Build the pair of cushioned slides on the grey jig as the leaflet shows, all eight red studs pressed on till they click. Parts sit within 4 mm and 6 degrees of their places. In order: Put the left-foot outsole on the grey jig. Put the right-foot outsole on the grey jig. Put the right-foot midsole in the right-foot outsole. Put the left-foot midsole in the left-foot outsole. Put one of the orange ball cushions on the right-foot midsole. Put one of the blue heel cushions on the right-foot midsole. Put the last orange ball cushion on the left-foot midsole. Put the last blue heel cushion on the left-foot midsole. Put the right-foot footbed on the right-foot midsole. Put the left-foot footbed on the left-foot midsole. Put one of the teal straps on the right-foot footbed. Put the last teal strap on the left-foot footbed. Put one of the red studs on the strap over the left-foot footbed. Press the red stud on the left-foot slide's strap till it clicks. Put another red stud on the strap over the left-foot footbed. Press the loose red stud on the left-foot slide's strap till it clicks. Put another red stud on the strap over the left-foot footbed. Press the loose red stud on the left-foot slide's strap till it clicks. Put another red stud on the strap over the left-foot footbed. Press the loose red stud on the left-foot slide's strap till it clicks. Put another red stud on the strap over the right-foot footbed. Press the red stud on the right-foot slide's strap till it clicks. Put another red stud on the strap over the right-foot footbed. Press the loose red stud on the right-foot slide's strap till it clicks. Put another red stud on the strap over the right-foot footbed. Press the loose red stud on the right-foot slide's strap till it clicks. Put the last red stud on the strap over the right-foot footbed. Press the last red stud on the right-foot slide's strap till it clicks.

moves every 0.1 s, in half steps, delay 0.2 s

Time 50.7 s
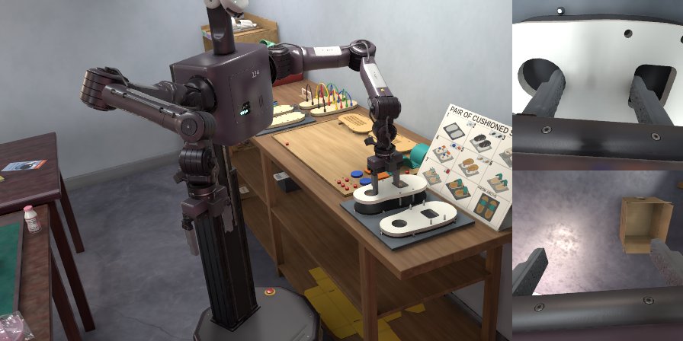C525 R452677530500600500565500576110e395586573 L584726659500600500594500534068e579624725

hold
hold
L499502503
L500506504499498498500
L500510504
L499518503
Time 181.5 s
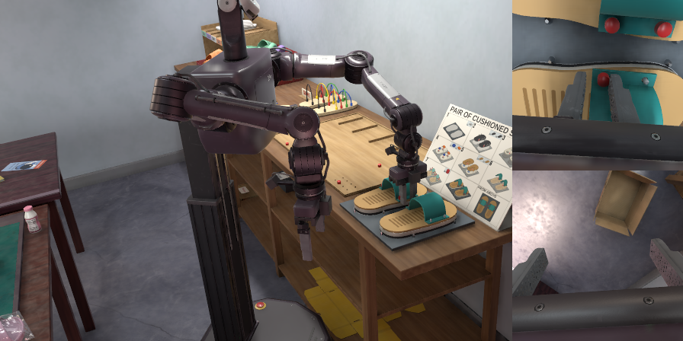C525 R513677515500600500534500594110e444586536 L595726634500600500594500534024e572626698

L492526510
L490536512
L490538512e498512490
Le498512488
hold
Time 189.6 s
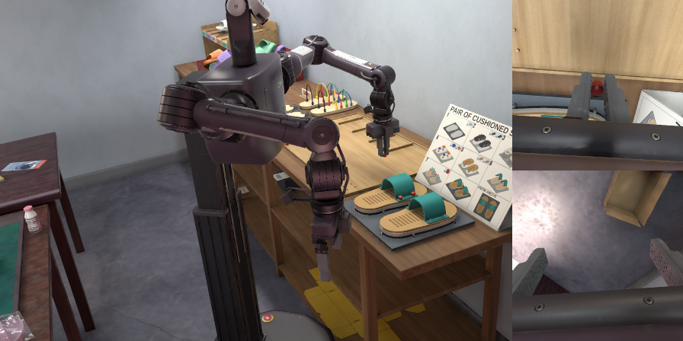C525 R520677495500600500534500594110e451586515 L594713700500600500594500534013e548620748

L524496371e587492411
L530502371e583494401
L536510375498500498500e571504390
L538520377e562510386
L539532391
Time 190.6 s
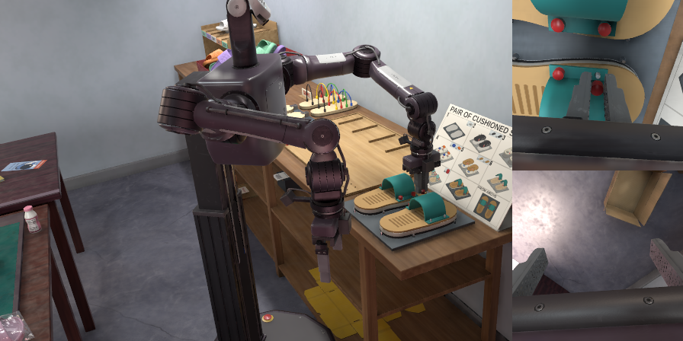C525 R520678494500600500534500594110e451587515 L610724640500600500594500534013e578626701

hold
hold
L498502502
L498504504
L498504504
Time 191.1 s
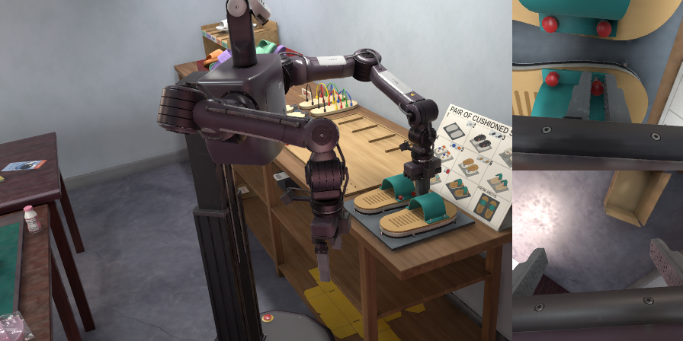C525 R520677495500600500534500594110e451587515 L610726640501600500594500534013e578626701

L498504504500498502500
L498508502
L498510502500500500500
L498508502
hold
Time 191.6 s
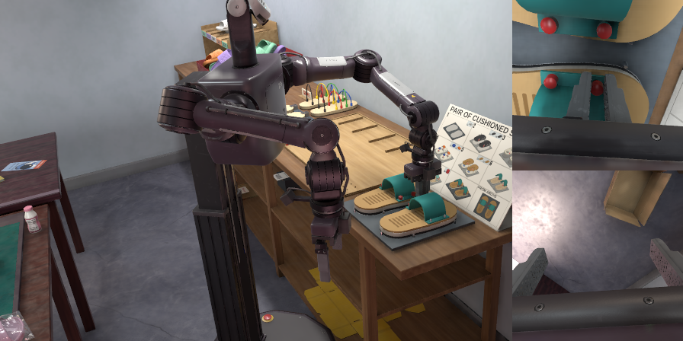C525 R520677495500600500534500594110e451587515 L610728641500600500594500535013e578627700

hold
hold
L498500504500500500511
hold
hold
hold
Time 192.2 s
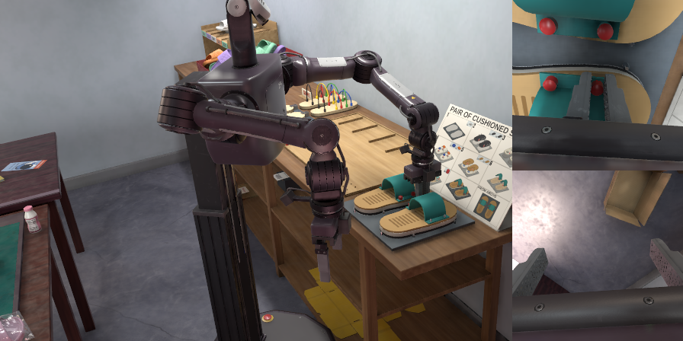C525 R520677495500600500534500594110e451587515 L610729641500600500594500534017e578628700

hold
hold
L500492502
L502478502
L510476502
L520488503
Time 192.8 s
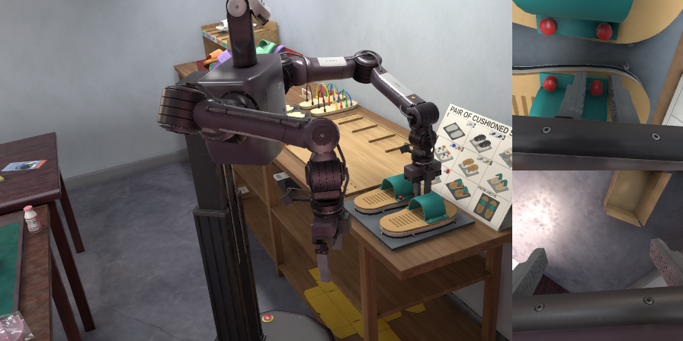C525 R520677495500600500534500594110e451587515 L610727641500600500594500534024e578627700

L520502505
L510512508
L498522510
L492530512
L492538514
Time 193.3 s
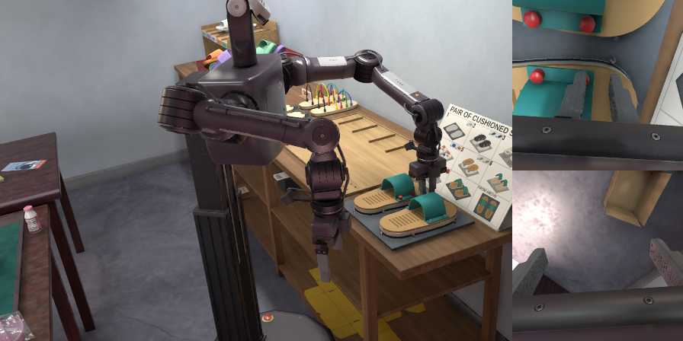C525 R520677495500600500534500594110e451587515 L614727641500600499594500535024e578627699

L492538514
hold
hold
hold
L494514508e504498486
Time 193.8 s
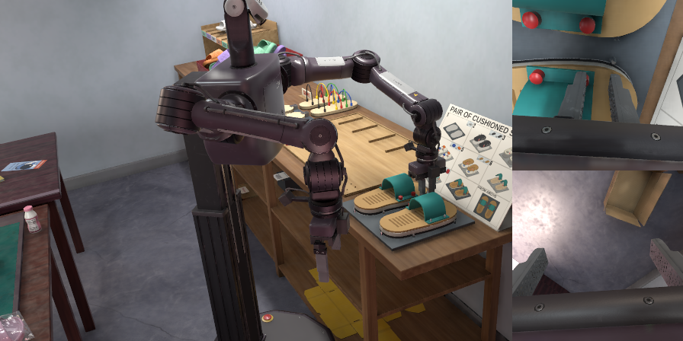C525 R519677495500600500534500594110e452586515 L614727641500600498594501534024e578628700

L496490504
L494464506
L484440513
L455442541
L428456572
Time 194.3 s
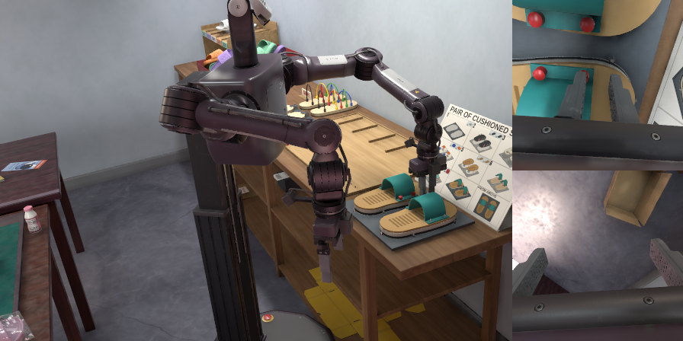C525 R521678494500600500534500594110e451587515 L613721642500600500594501535024e578623702

L415476591
L409490597e451492604
L405500599e441494600
L403504599e429500596
L403510599
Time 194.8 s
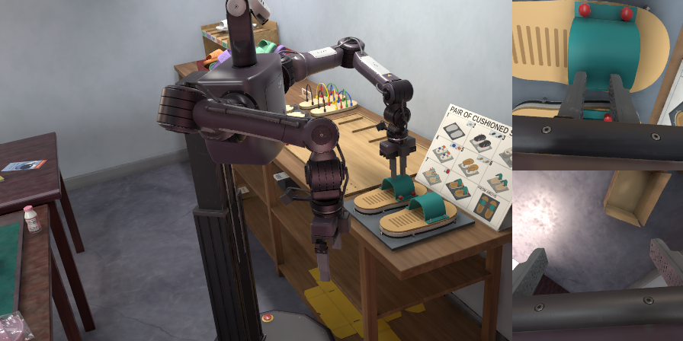C525 R520677495500600500534500594110e451586515 L590714666500600500594500534024e565620731

L403514599
L403518599
L405524597502500500500
L411534593
L419542585e379498538
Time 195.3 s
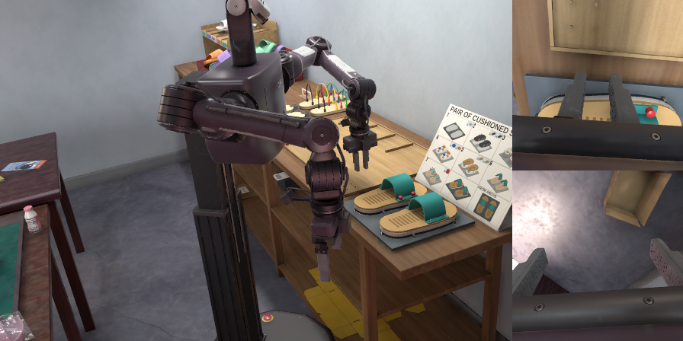C525 R520677495500600500534500594110e451586515 L564719693500600500594500534024e536622755

L442546560e421498521
L469546531e472498509
L486530514
hold
hold
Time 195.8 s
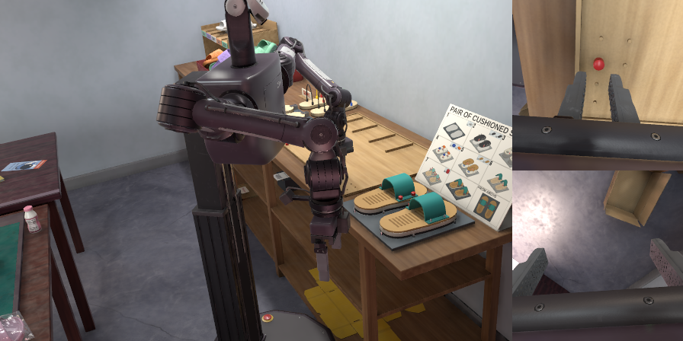C525 R520677495500600500534500594110e452586515 L551730706500600500594500534024e518621760

hold
L498514502
L500530502
L502534500
L502530500
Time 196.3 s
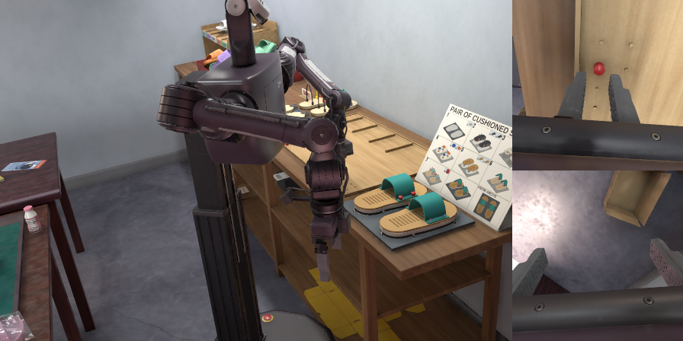C525 R520677495500600500534500594110e451586515 L551733706500600501594500534024e520621760

L500516500498500500500
L496504500
hold
L498498500500500500484
hold
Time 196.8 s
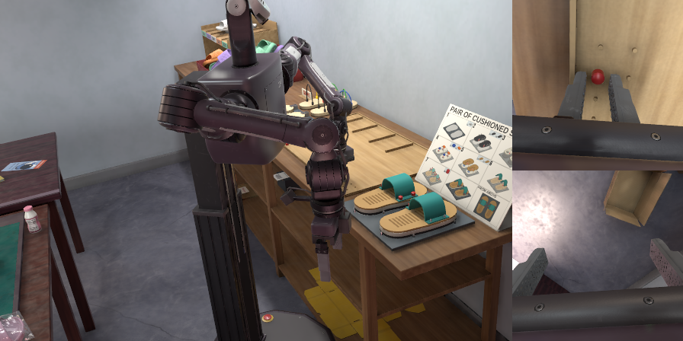C525 R520677495500600500534500594110e451586515 L551737706500600500594500534024e523622759

hold
hold
L498500502
hold
hold
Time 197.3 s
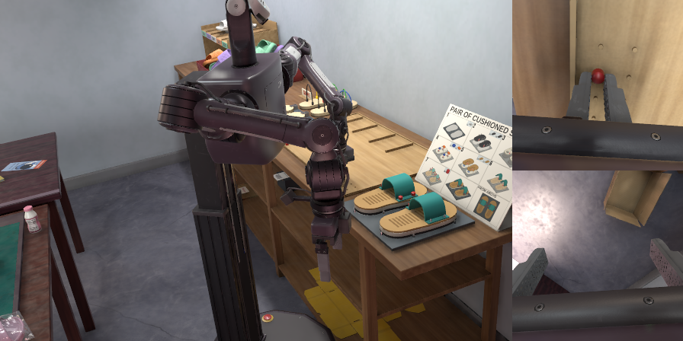C525 R520677495500600500534500594110e452586515 L551737706500600500594500534013e524622759

hold
L502470496
L506440488
L521428461
L538428431
L551436410
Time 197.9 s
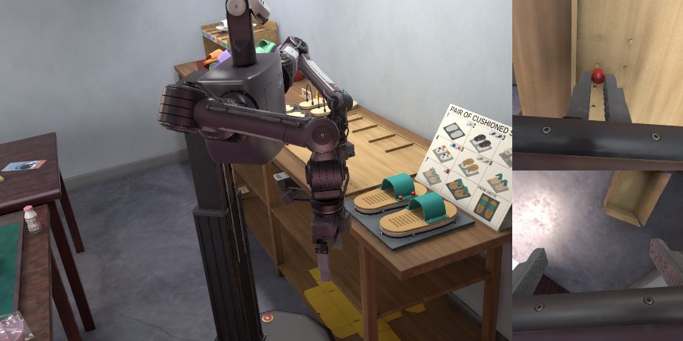C525 R520677495500600500534500594110e452586515 L553727702500600499594500535013e522621760

L559450400
L561462396
L559468396
L557472396
Re502500500 L559478392e593478397
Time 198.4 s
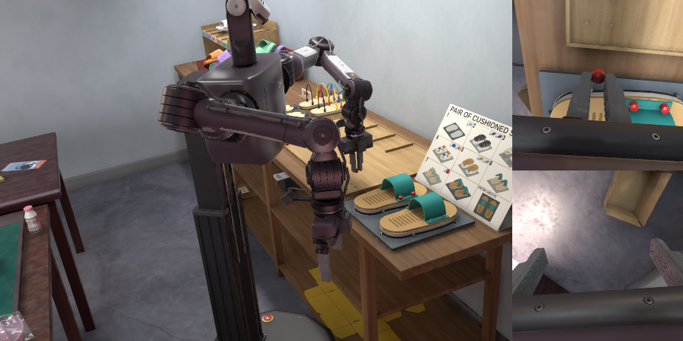C525 R520677495500600500534500594110e451586515 L568714678500600500594500534013e554622743

L561484392e582458385
L563486394500502498500e566464384
L563490392e552478384
L561496392e540482381
L561500394e528486385
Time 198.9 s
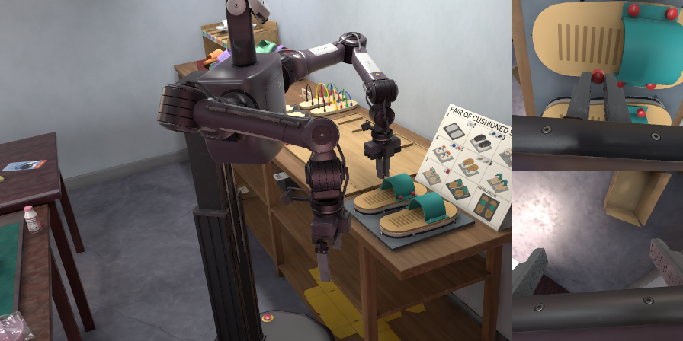C525 R520677495500600500534500594110e451586515 L585710648500600501594500534013e575614712

L561504396
L561512396
L559524400
L546538423498500498500
L530548451
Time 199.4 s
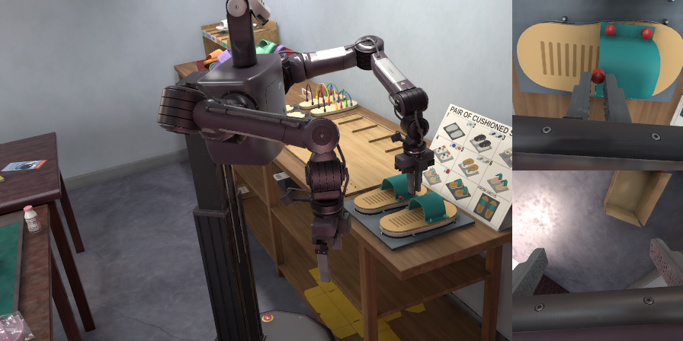C525 R520677495500600500534500594110e451587515 L602712618500600501594500534013e579616679

L515554480
L502552500
L498532506
hold
hold
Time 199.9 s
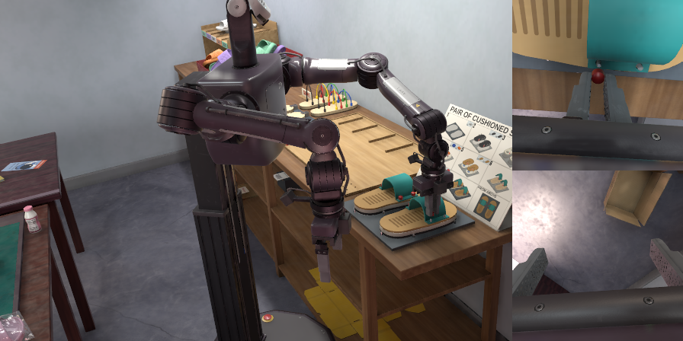C525 R520677495500600500534500594110e451587515 L608725608500600500594500534013e577624669

L498500502
hold
L498500504
L496500506
L496502506
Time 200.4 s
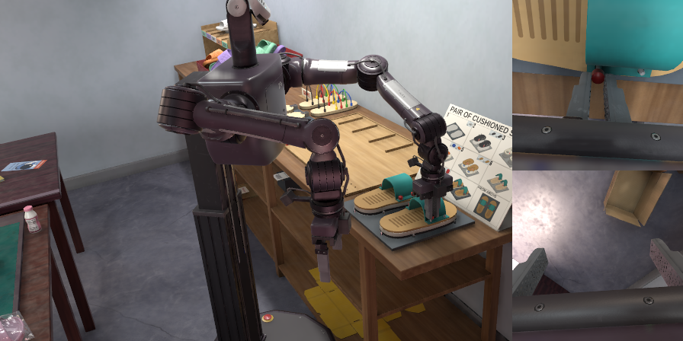C525 R520677494500600500534500594110e451587515 L608725608500600500594500534013e577624669

L498504504500500502500
L498506502
L498508502
L498508502
L498510502
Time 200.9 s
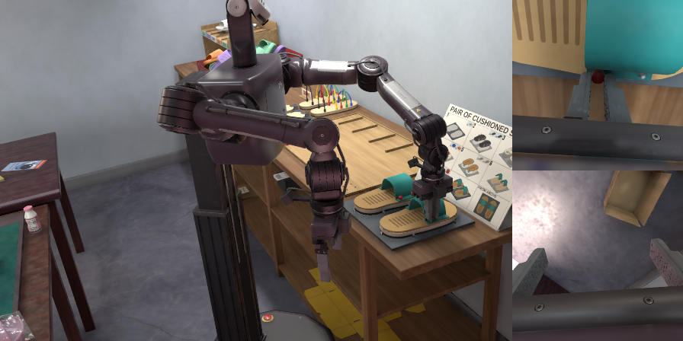C525 R520677495500600500534500594110e451587515 L608727608499600500594500534013e577625668

hold
hold
L498500502500500500511
hold
hold
hold
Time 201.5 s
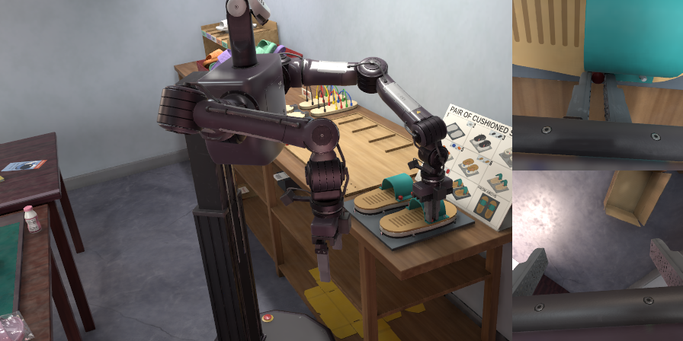C525 R520677495500600500534500594110e451587515 L608728608499600501594500534013e577626668

hold
L496488504e498490498
L492482502e500484496
L484486497
L476496493
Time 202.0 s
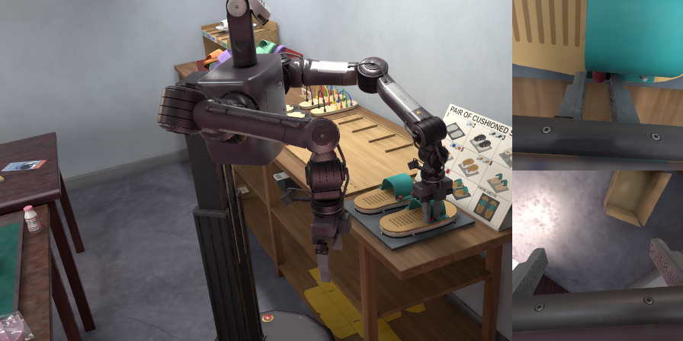C525 R520677495500600500534500594110e451586515 L608727608500600500594500534024e577624668

L480508499
L488518504
L492526508
L490538512
L490538512500500502500
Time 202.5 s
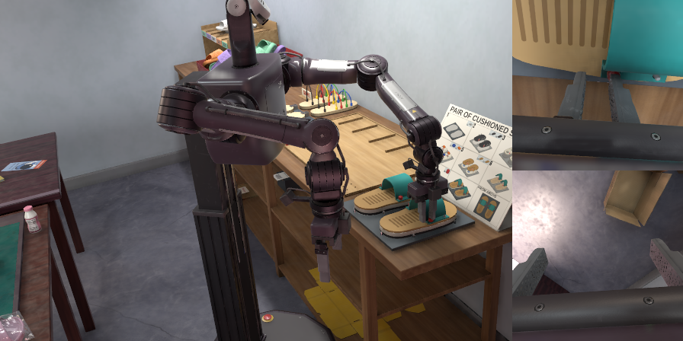C525 R520677495500600500534500594110e451586515 L604727607500600500594500534024e577624668

hold
hold
hold
L494516508
L498490506
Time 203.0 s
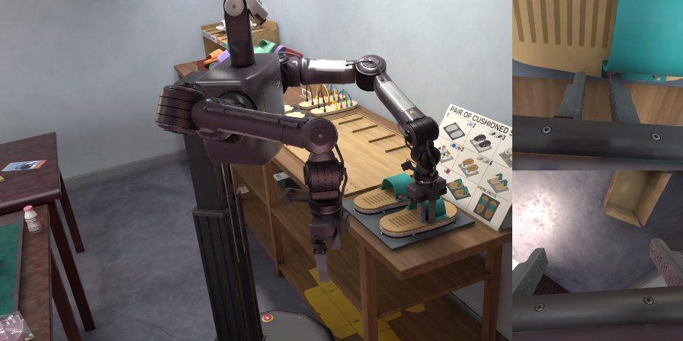C525 R519677495500600500534500594110e452586515 L604727607503600500594497534024e577625669

L498458504
L496430506
L483432527
L472450551
L461468583e507470584
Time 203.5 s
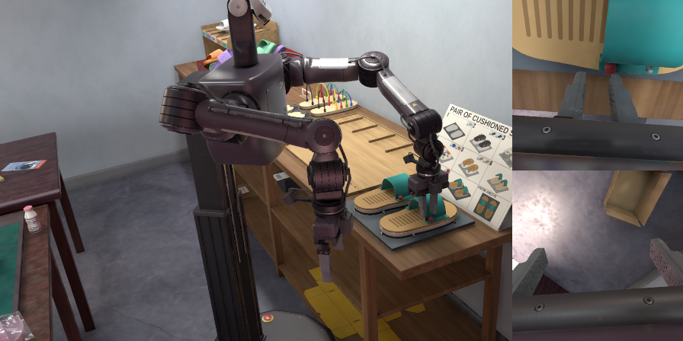C525 R520677495500600500534500594110e451586515 L603716609500600500594500534024e579619674

L451480610
L446488622
L444492622
L442496622
L440498622
